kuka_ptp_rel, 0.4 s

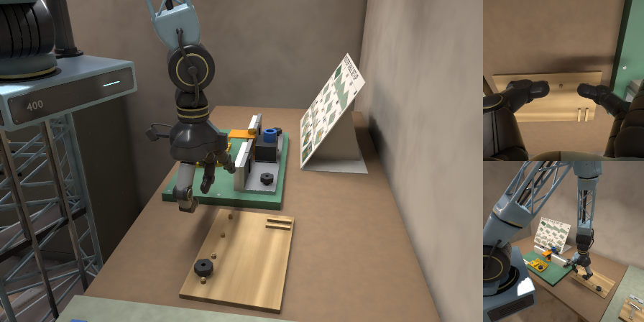R joints 9 35 18 135 -39 15 -61, 507 52 97, 0 1 -100, -24 97 0, 42, tips 0 -34 158, 30 125 157, 0 31 160, -30 125 157. Torso joints 582. Base. Camera 943 -490 518, -47 77 -44, 86 52 -1

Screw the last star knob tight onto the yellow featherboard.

PTP_REL {A1 5.77, A2 3.97, A3 -2.30, A4 -7.66, A5 7.75, A6 2.73, A7 5.74}
GRIP(41.3)
